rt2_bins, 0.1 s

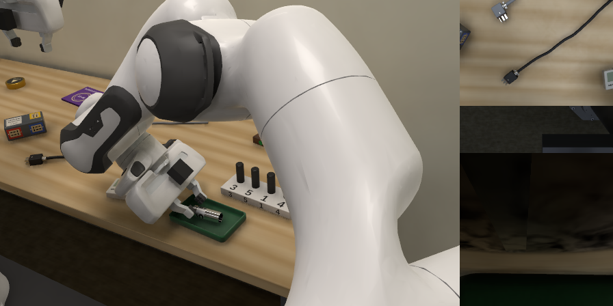R 412 112 34, 7 -76 -64, 100 9 0, 32. L 447 515 304, 0 0 -100, 0 -100 0, 80. Camera -190 -359 626, 72 45 -53, 50 -87 -7

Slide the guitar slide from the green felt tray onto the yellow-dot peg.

0 128 128 125 128 128 128 153 128 128 128 128 128 128 0
